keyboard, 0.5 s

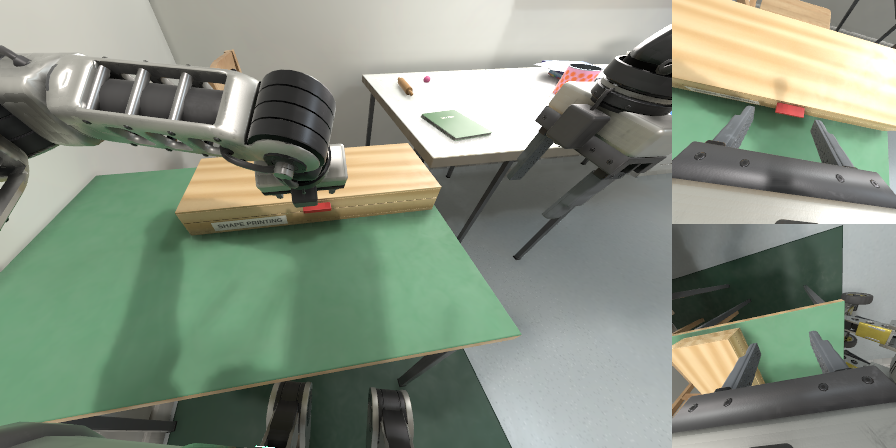R 288 202 256, -6 99 8, 15 9 -98, 69. L -53 243 311, -9 79 61, 99 0 15, 80. Base. Head 4 47. Camera 384, 0 73 68, 100 0 0

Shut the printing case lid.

L> a31 r74 k9 l1
